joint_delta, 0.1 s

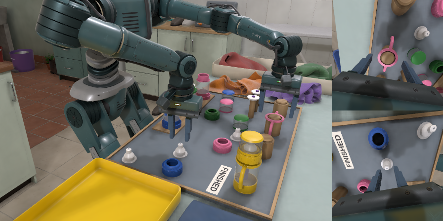R joints 101 51 -123 117 -94 65 -33, 389 -220 874, 0 0 -100, -99 -14 0, 34. L joints 82 -2 -92 35 -93 83 -53, 607 38 891, 0 0 -100, -100 -1 0, 82. Torso joints 404. Base. Camera 692 -854 1291, -43 79 -43, 88 48 0

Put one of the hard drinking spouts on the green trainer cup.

L486491496481496486491500 B500500500
